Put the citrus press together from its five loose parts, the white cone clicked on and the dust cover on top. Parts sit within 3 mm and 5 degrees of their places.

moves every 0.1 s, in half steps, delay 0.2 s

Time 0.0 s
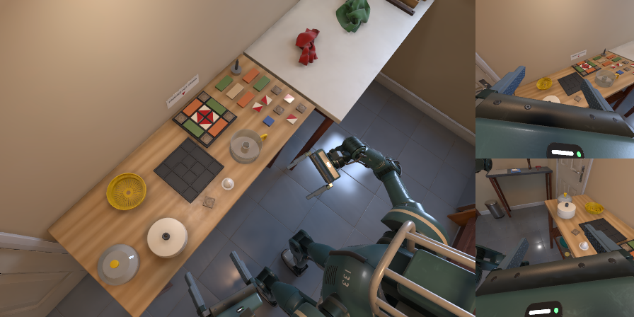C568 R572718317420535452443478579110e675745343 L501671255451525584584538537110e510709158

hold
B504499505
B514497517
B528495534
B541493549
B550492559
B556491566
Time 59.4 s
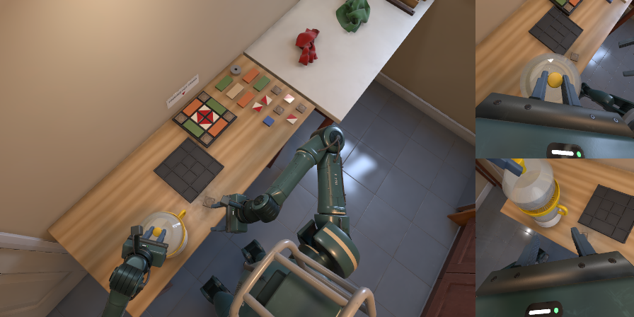C568 R502728289436577499499500600062e589688344 L461725279514579560597500477027e431733195

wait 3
L498508504
L497518506
L499524505
L498524501
L500522500
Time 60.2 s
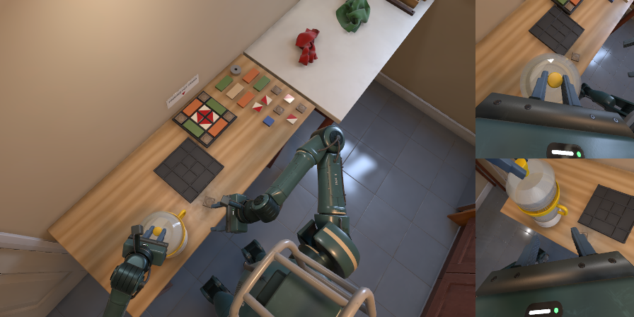C568 R502728289436577499499500600062e589688344 L460728280514579560597500477027e431734195

L500518500
L500510500
hold
hold
hold
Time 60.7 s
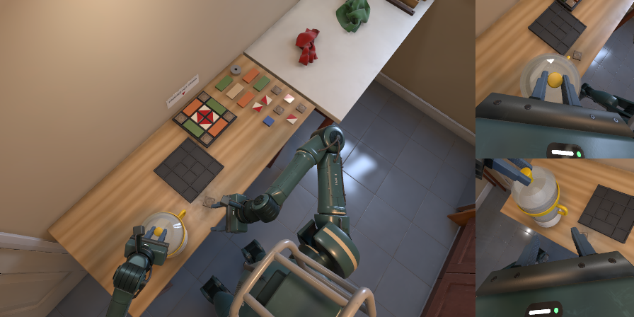C568 R502728289436577499499500600062e589688344 L460732280514579560597500477027e432736192

hold
L500500500498500501538
hold
hold
hold
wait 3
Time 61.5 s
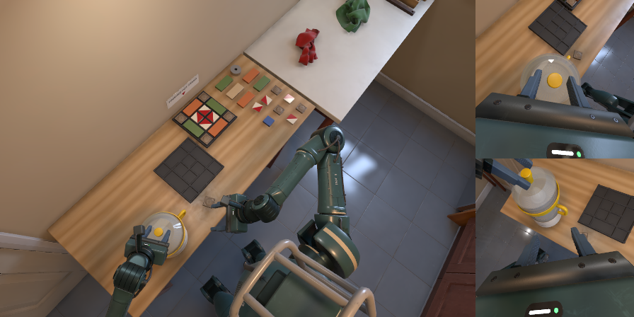C568 R502728289436577499499500600062e589688344 L460732280514579560597500477054e432736192

hold
L501494497
L500486496
L501470490
L503454482
L511442471
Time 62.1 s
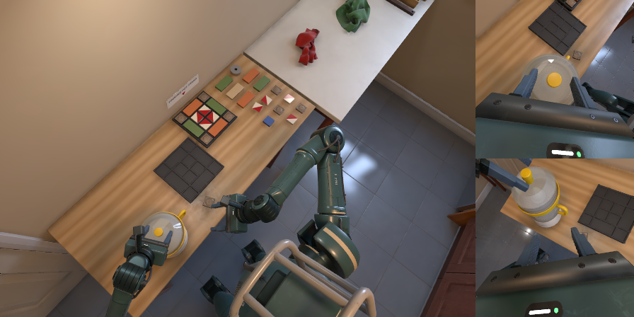C568 R502728289436577499499500600062e589688344 L460731279514579560597500477065e432735193

L521440460
L527448459e485456490
L527462463e487458482
L521474472
L513484483
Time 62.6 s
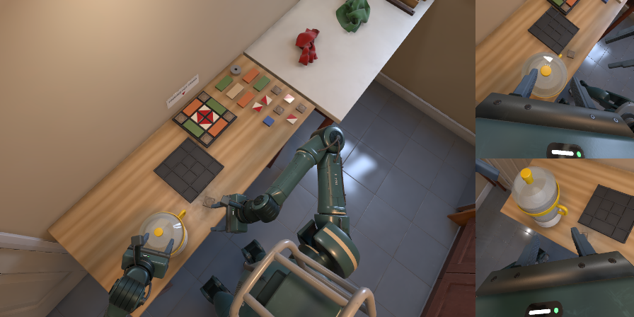C568 R502728289436577499499500600062e589688344 L464716271514579560597500477065e428726193

L507492492
hold
hold
hold
hold
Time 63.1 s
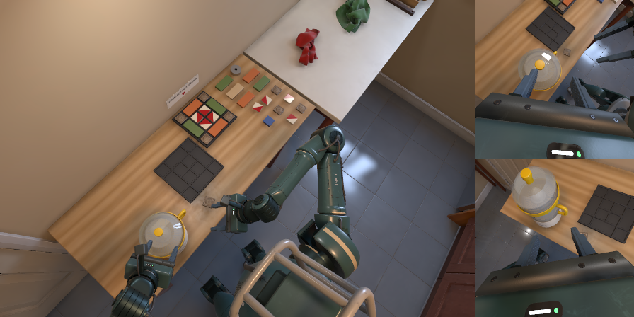C568 R502728289436577499499500600062e589688344 L467712266514579560597500477065e427722192

hold
hold
hold
hold
hold
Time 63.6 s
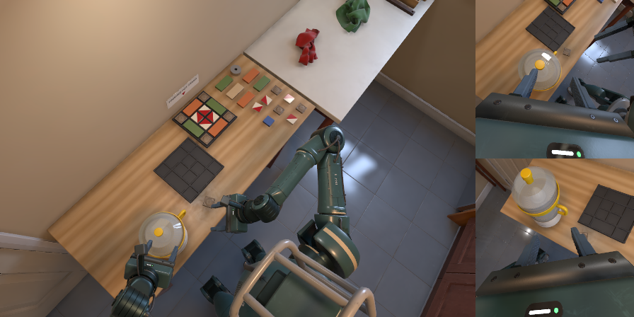C568 R502728289436577499499500600062e589688344 L467712266514579560597500477065e427722192

hold
hold
hold
hold
hold
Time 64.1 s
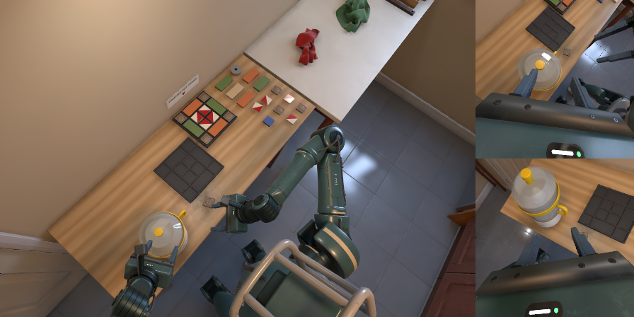C568 R502728289436577499499500600062e589688344 L467712266514579560597500477065e427722192

done
